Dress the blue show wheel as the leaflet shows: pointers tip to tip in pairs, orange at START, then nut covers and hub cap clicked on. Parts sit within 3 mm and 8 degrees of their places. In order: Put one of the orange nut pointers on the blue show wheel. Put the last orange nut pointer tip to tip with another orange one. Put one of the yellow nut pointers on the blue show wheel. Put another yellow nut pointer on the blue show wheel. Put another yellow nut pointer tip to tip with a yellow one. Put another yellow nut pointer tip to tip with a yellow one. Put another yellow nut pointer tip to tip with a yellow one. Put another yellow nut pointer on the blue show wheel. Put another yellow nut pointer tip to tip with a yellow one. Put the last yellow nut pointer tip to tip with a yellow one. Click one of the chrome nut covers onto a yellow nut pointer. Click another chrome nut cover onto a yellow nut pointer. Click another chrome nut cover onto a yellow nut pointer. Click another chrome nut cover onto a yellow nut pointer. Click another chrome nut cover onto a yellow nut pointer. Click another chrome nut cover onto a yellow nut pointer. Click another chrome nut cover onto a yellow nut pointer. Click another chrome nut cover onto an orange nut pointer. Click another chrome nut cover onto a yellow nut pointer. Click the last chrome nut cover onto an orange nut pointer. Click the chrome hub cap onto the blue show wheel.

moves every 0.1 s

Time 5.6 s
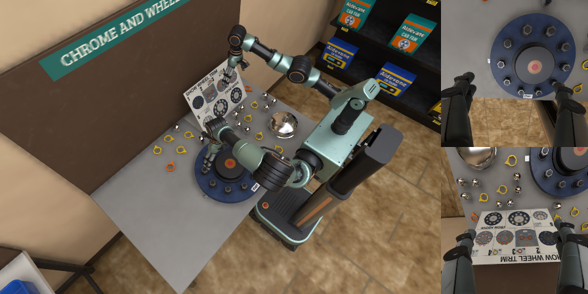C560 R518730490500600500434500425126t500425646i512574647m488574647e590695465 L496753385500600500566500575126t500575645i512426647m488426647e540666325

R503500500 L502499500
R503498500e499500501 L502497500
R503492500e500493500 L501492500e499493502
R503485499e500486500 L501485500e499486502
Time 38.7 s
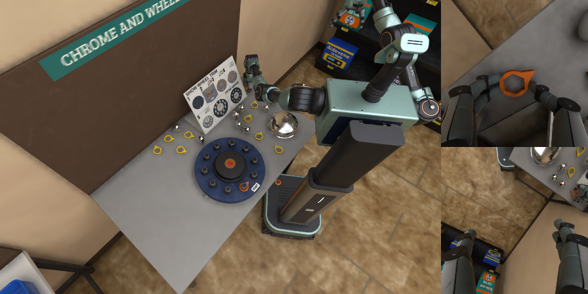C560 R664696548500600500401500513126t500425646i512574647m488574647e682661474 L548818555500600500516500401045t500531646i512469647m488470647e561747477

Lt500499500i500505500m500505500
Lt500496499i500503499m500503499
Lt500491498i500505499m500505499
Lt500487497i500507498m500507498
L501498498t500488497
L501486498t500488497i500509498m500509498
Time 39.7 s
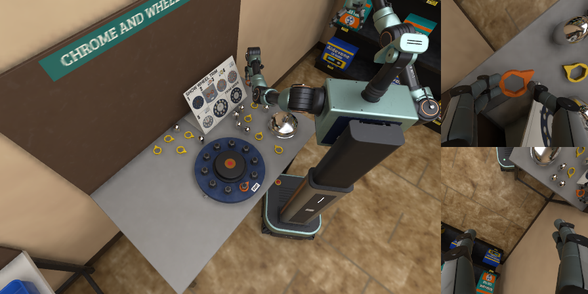C560 R664696549500600500401500513126t500425646i512574647m488574647e682661474 L550800553499600501516501401042t500529645i512470646m488471646e557749473

L523471468
L523487470
L518495477
L509499488
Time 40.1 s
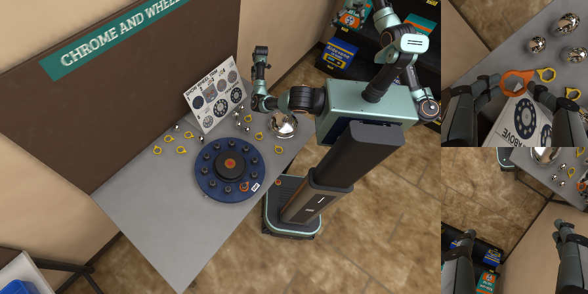C560 R664696548500600500401500513126t500425646i512574647m488574647e682661474 L558793542499600501517501401042t500529645i512470646m488471646e556756464

hold
hold
L501499499
hold
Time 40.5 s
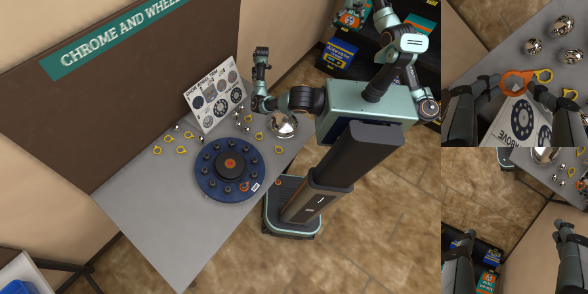C560 R664696549500600500401500513126t500425646i512574647m488574647e682661475 L558793541500600500517500401042t500529645i512470646m488471646e556756464

B497497506
B492493517
B487487529
B482482540
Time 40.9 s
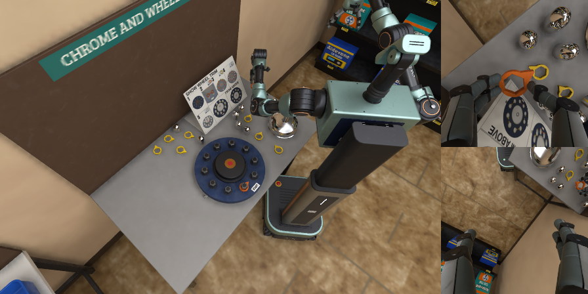C560 R659696547500600499400500509126t500425646i512574647m488574647e681661473 L554793534500600500521500402042t500529645i512470646m488471646e555756457

B478477551
B474473560
B471470567
B469467573
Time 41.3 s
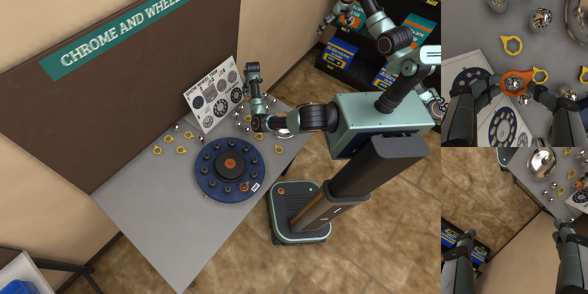C560 R642696535500600500400500491126t500425646i512574647m488574647e677661467 L542793505500600500538500407042t500529645i512470646m488471646e556756429

B468466576
B467464578
B466464579
B469466575
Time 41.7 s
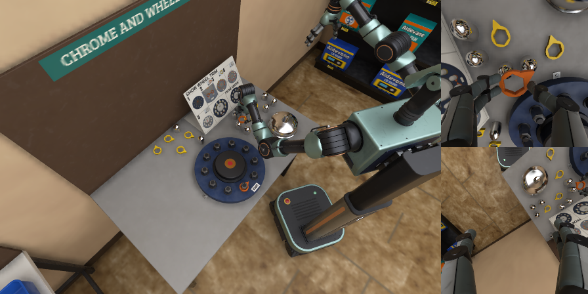C560 R624696516500600500405500469126t500425646i512574647m488574647e673661458 L533793464500600500558500418042t500529645i512470646m488471646e564756393

B470468571
B472471566
B476475557
B480479548
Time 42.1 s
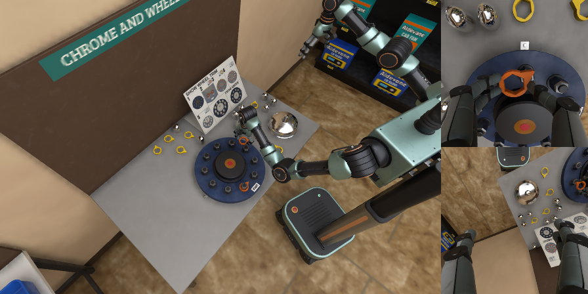C560 R612696497500600500413500451126t500425646i512574647m488574647e671662450 L533793428500600500573500431042t500529645i512470646m488471646e577756365

B483483538
B488488527
B494494514
hold
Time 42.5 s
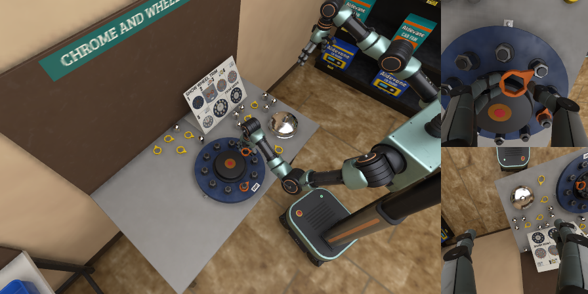C560 R608696489500600500418500443126t500425646i512574647m488574647e671662447 L535792413500600500578500438042t500530645i512470646m488471646e584756354

hold
hold
hold
hold
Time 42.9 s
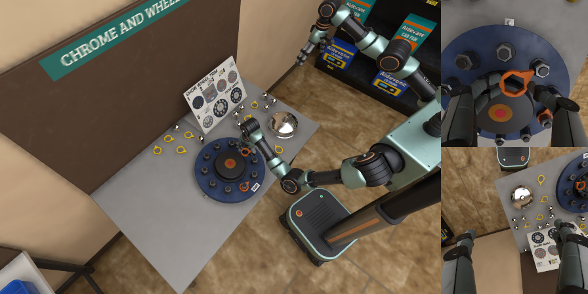C560 R607696489501600500417500444126t500425646i512574647m488574647e671661447 L534793413500600500578500438042t500529645i512470646m488471646e584756354

hold
hold
hold
hold
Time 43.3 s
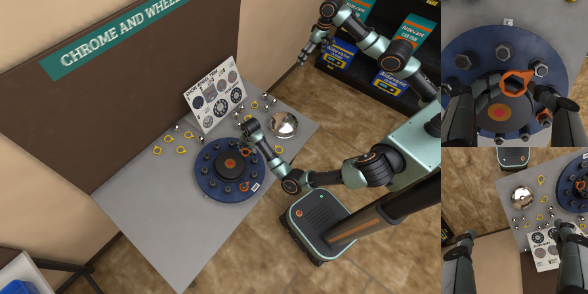C560 R608696489500600500417500444126t500425646i512574647m488574647e671661447 L535793413500600500578500438042t500529645i512470646m488471646e584756354

hold
L503496496500509500500
L505493492500521500500
L507493486500533500500
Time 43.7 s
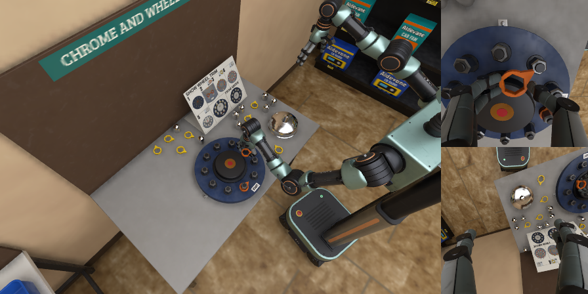C560 R608696489500600500417500444126t500425646i512574647m488574647e671661447 L536792412500600500569500427042t500529645i512470646m488471646e584756352

L508494481500542500500
L509496478500548500500
L509497478500549500500
L510498478500550500500
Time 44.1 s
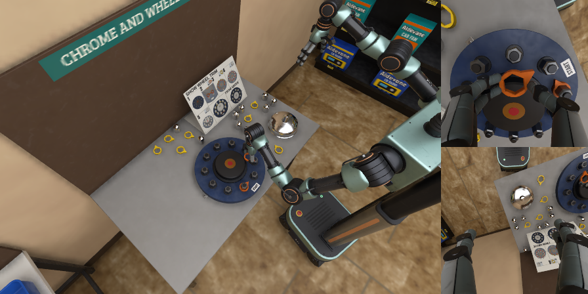C560 R608696489500600500417500444126t500425646i512574647m488574647e671661447 L539790403499600500509500400042t500529645i512470646m488471646e583757341

L510498478499549500500
L510499478499548500500
L510500478500550499500
L510500478500550499500
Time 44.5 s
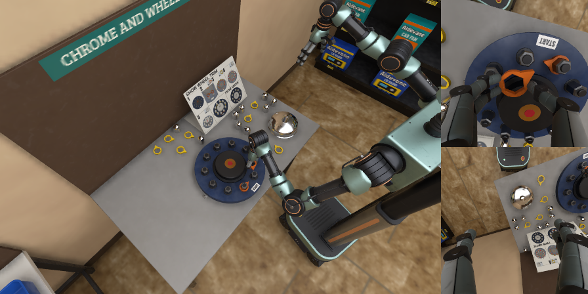C560 R608696489500600500417500444126t500425646i512574647m488574647e671661447 L542790394500600500440500420042t500529645i512470646m488471646e581754328

L509500478500548500500
L509502480500544500500
L508504484500537500500
L505508491500525500500
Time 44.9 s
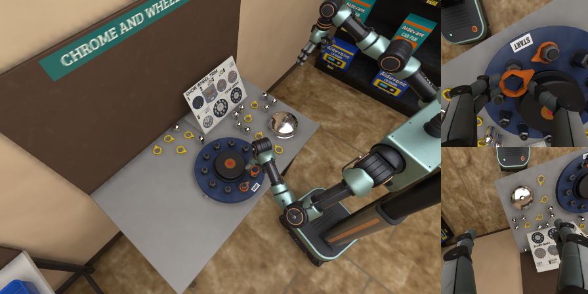C560 R608696489500600500417500444126t500425646i512574647m488574647e671661447 L546792386500600500404500473042t500529645i512470646m488471646e580748315

L502509496500514499500
L502506498
L501501499500501500500
L501499500500500501500
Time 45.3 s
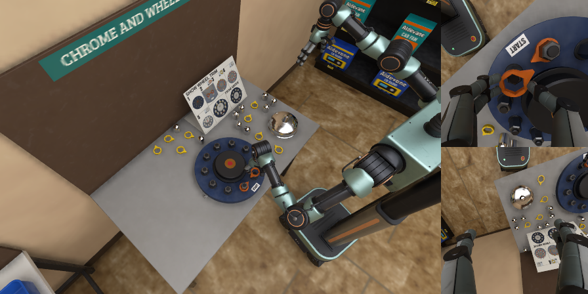C560 R608696489500600500417500444126t500425646i512574647m488574647e671661447 L546795385501600500401501485042t500529645i512470646m488471646e580748314

hold
hold
hold
L502507500500499500500
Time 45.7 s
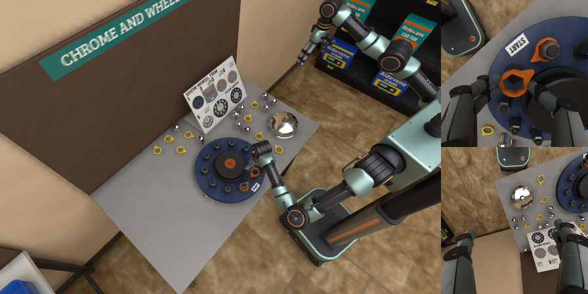C560 R608696489500600500417500444126t500425646i512574647m488574647e671661447 L546795385500600500401500485042t500529645i512470646m488471646e581748314

L502515500500498500500
L502516500
L502513500
L502514500
